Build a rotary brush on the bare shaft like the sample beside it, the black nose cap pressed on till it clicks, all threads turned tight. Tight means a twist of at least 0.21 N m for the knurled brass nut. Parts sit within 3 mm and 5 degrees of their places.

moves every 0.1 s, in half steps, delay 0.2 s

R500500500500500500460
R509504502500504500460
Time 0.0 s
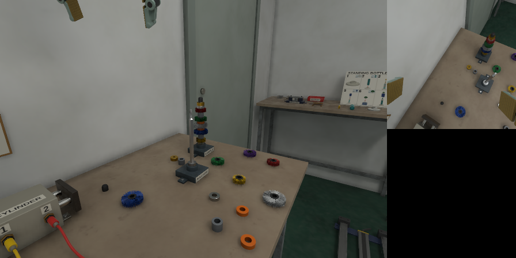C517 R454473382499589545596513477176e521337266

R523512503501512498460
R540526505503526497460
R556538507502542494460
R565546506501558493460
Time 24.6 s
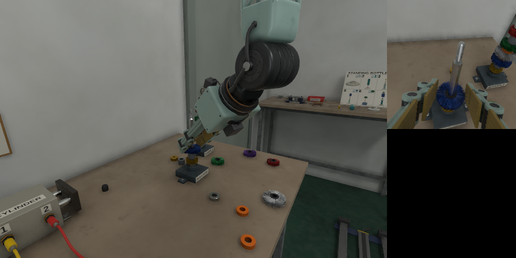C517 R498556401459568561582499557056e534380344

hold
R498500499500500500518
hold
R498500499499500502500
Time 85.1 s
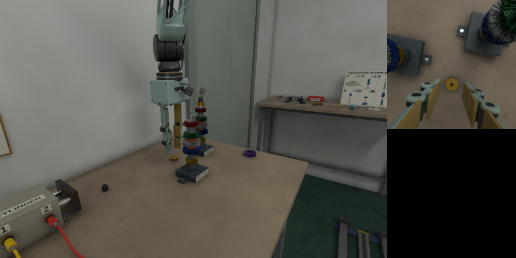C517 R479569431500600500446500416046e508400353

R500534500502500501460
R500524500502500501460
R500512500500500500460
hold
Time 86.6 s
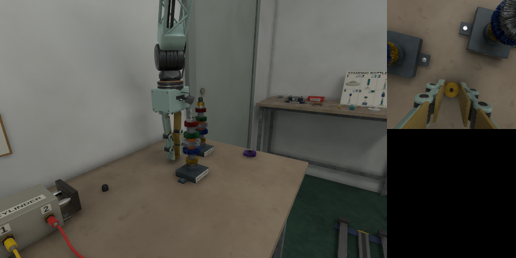C517 R480574430500600500450500413028e507403355

R510422485497432497500
R508432484497428497500
R510436482498428499500
R512440482498428499500
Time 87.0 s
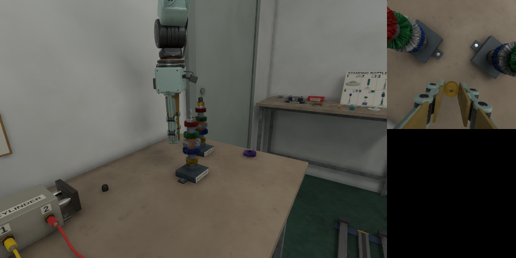C517 R481559428500600501488501401028e511390346

R511442480497428500500
R510440482497428500500
R511442480498430499500
R512442476498428499500
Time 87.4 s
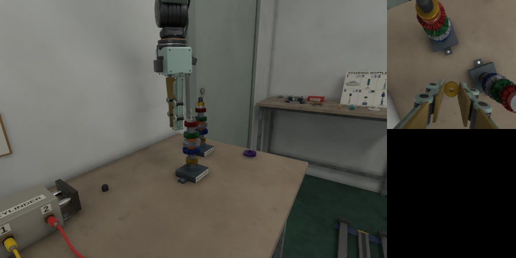C517 R483545424500600501543501410028e514381339

R514442473498428499500
R519442467498430499500
R524444458498430499500
R534454445498434499500
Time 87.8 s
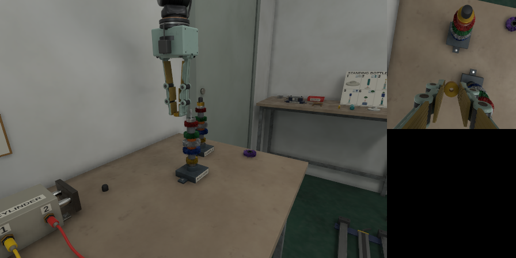C517 R486532419499600501585501447028e518372330

R541470438497442497500
R535488448497460497500
R524500465496480499500
R513506485496492499500
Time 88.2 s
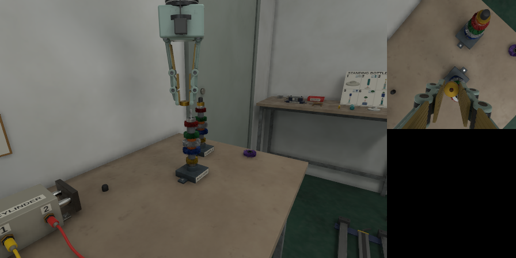C517 R492521409499600502600501496028e523361319

hold
hold
hold
R500506500
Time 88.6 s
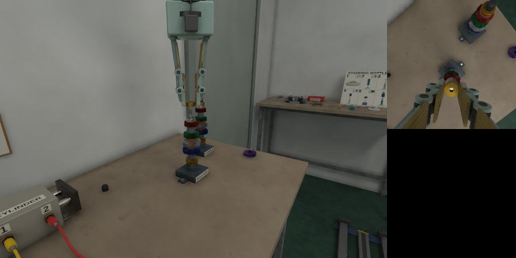C517 R497520402499600500599501511028e525359316

R498514499
R500520500
R500520500
R500520500
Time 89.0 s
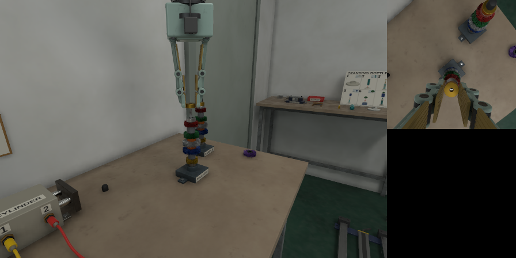C517 R497522402500600500599500511028e525360317

R500520500
R499518502
R499516502
R499508502
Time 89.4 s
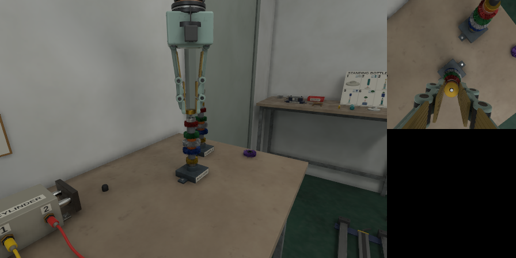C517 R497526402500600500599500511028e524361320

hold
hold
R499506502500534500500
R499506502500568500500
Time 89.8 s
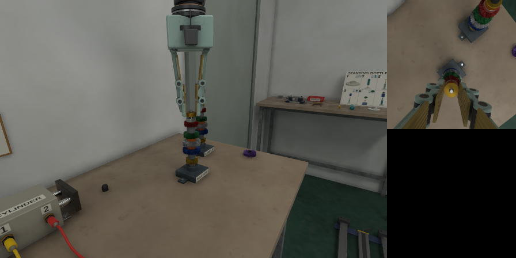C517 R497528402500600500599500511028e524362321

R499506502500580500500
R499504502500580500500
R499504502500580500500
R497504500500580500500
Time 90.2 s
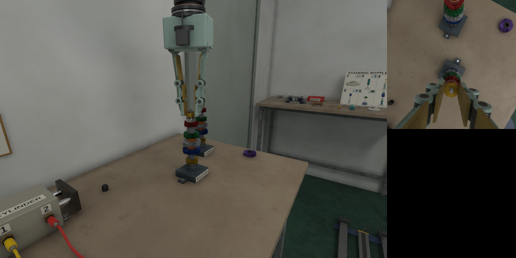C517 R497528402500600500593500463028e524362321

R497504500500580500500
R499504502500580500500
R499504502500580500500
R499504502500580500500
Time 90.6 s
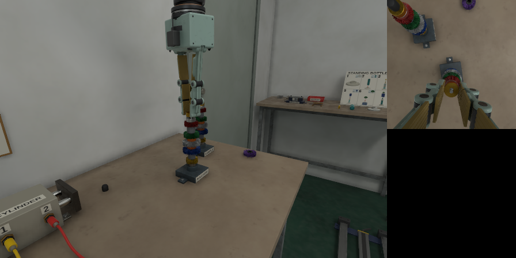C517 R497528402500600500555500416028e524362321

R499504502500580500500
R499504502500580500500
R499504502500580500500
R499504502500580500500
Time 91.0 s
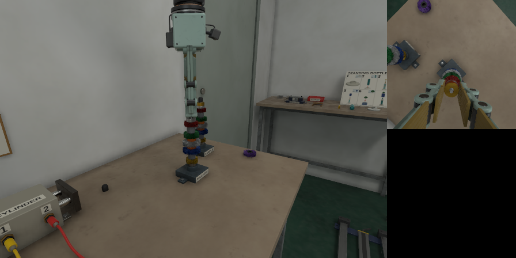C517 R497528402500600500504500400028e524362321

R499504502502580501500
R499504502502580501500
R499504502500580500500
R499502502500580500500
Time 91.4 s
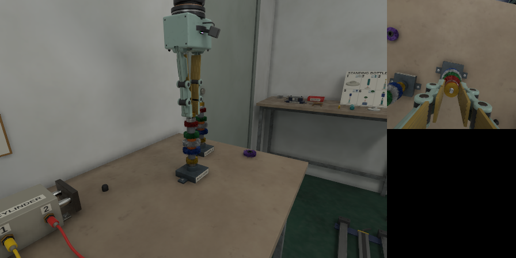C517 R497528402500600500440500420028e524362321

R499502502500580500500
R499502502502580501500
R499502502500580500500
R499502502500580500500
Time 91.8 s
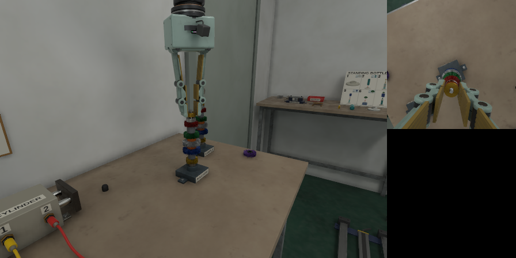C517 R497528402500600500407500463028e524362321

R499502502500580500500
R499502502502580501500
R499502502502578501500
R499502502500578500500
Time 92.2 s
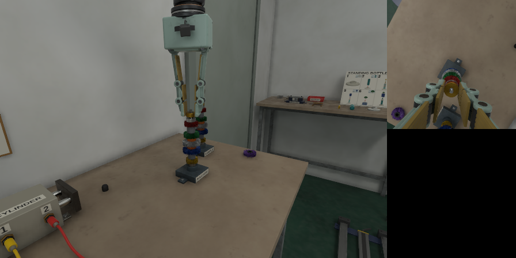C517 R497528402500600500405500531028e524362321

R499502502500580500500
R499502502502580501500
R499502502502580501500
R499502502500580500500
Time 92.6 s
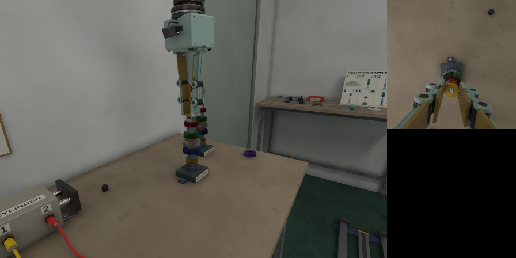C517 R497528402500600500440500580028e524362321

R499502502500580500500
R499500502502578501500
R499500502502578501500
R499500502500580500500
